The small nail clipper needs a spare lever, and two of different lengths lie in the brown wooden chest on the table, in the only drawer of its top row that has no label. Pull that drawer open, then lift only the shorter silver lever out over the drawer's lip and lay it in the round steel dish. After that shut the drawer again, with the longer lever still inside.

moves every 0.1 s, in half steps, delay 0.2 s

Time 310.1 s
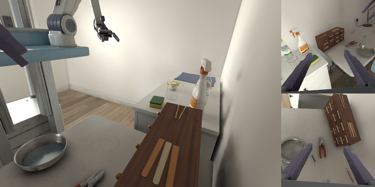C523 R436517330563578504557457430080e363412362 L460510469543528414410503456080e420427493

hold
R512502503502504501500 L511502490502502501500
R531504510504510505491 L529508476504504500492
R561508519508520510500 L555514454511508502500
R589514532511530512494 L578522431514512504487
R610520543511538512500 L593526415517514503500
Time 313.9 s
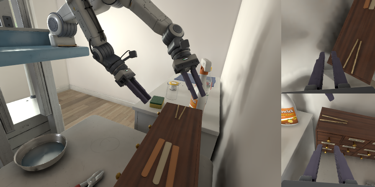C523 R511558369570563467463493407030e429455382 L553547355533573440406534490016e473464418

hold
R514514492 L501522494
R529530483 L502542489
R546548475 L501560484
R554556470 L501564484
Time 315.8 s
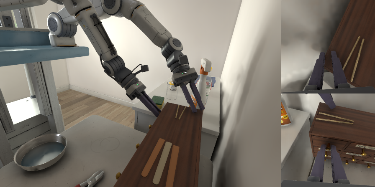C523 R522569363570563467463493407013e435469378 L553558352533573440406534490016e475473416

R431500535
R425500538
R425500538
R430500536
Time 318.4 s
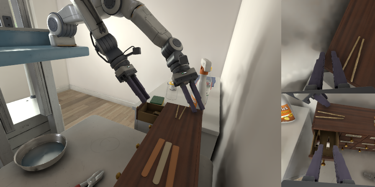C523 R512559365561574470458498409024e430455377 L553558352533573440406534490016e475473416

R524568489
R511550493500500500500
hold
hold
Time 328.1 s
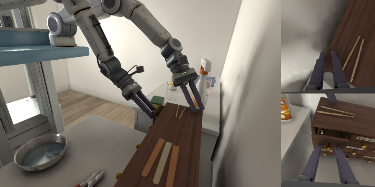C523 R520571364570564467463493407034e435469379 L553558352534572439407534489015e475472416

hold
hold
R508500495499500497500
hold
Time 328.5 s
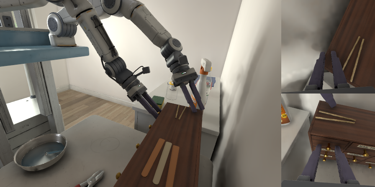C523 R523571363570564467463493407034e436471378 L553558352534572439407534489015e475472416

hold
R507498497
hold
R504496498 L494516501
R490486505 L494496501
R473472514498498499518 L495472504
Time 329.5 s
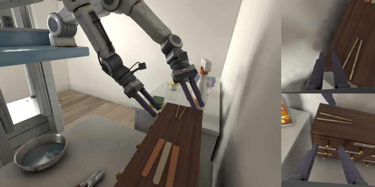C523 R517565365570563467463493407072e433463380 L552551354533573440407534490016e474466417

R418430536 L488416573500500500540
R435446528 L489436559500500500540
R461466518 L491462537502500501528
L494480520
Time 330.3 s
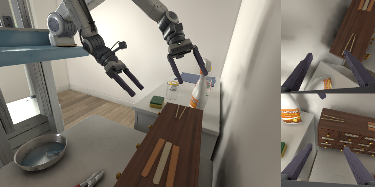C523 R501551373570563467463493407080e423446385 L549535367533573441407534490080e469450426

hold
hold
hold
hold
R498498499
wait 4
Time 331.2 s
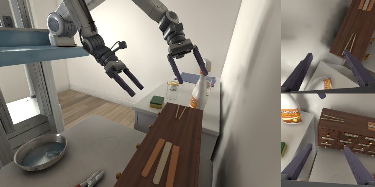C523 R501551373570563467463493407080e422446385 L550535367533573441407534490080e469450426

hold
hold
hold
hold
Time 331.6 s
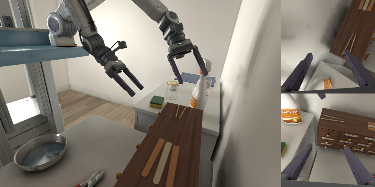C523 R501551373570563467463493407080e422446385 L550535367533573441407534490080e469450426

hold
hold
hold
hold
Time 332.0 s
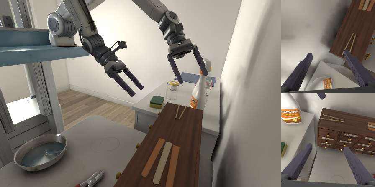C523 R501551373570563467463493407080e422446385 L550535367533573441407534490080e469450426

done
